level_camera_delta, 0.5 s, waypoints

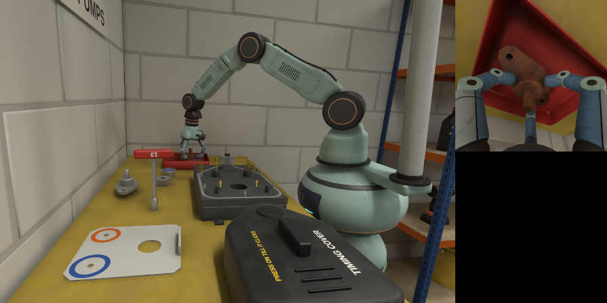R -161 276 1136, -5 100 3, -98 -5 -21, 49, tips 0 -35 135, 27 16 133, -27 15 132. Base. Camera 1161, 1 21 98, 100 -5 0

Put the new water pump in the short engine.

R500464500500501500501t500502499i502501500m499501502 B500500500
